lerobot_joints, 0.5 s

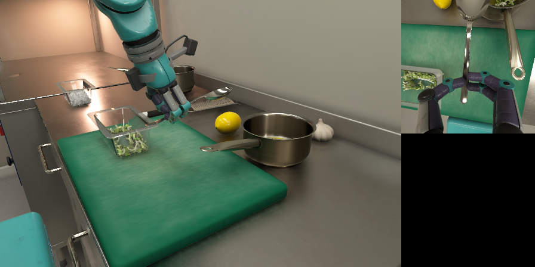R joints -15 3 116 -10 48 84, 418 104 1024, 33 12 -94, 13 -99 -9, 2, tips 0 -11 108, 10 6 109, -10 4 108. Torso joints 524. Camera 196 -343 1208, 49 77 -40, 84 -54 -3
{"j1.pos": -15.0, "j2.pos": 2.6, "j3.pos": 115.6, "j4.pos": -9.6, "j5.pos": 48.1, "j6.pos": 83.9, "grip.pos": 2, "thumb_x.pos": 0.0, "thumb_y.pos": -11.4, "thumb_z.pos": 108.1, "index_x.pos": 9.7, "index_y.pos": 5.7, "index_z.pos": 108.7, "middle_x.pos": -9.7, "middle_y.pos": 3.7, "middle_z.pos": 108.3, "t1.pos": 523.9}

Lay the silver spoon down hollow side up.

{"j1.pos": -6.1, "j2.pos": 1.2, "j3.pos": 114.5, "j4.pos": -5.9, "j5.pos": 61.8, "j6.pos": 39.5, "grip.pos": 0, "thumb_x.pos": 0.0, "thumb_y.pos": -8.6, "thumb_z.pos": 105.9, "index_x.pos": 9.7, "index_y.pos": 3.4, "index_z.pos": 107.1, "middle_x.pos": -9.7, "middle_y.pos": 2.0, "middle_z.pos": 107.6, "t1.pos": 523.9}
